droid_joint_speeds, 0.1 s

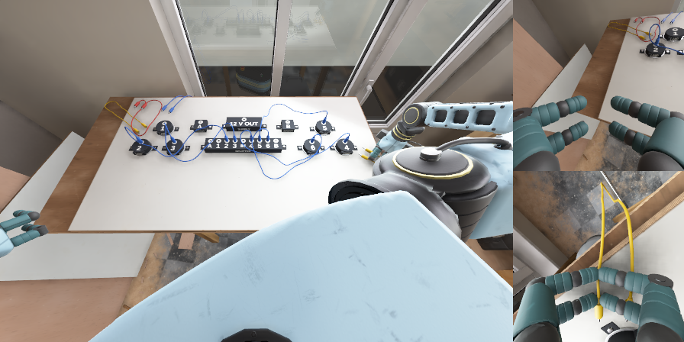R joints 57 115 -101 95 102 -48 -135, 187 -623 10, 0 -1 -100, -34 94 -1, 0, tips 19 -6 109, 19 6 108, -19 9 108, -19 -9 108. L joints -27 44 33 135 46 -65 87, 459 395 182, 78 0 -62, -18 -95 -23, 26, tips 19 21 109, 19 -21 109, -19 -21 109, -19 21 109. Torso joints 695. Base. Head -30 61. Camera 106 -31 577, 41 -24 -88, -51 -86 0

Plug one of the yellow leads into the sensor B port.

[0.00, 0.02, 0.03, 0.01, 0.00, -0.04, 0.00, 1.00, 0.000, 0.016, -0.021, 0.000, -0.025, -0.036, 0.000, -0.024, -0.032, 0.000, 0.021, -0.035, 0.00, 0.00, 0.00, 0.00, 0.00, 0.00, 0.00, 0.77, 0.000, 0.000, 0.000, 0.000, 0.000, 0.000, 0.000, 0.000, 0.000, 0.000, 0.000, 0.000, 0.000, 0.000, 0.000, 0.00, 0.00, 0.00]
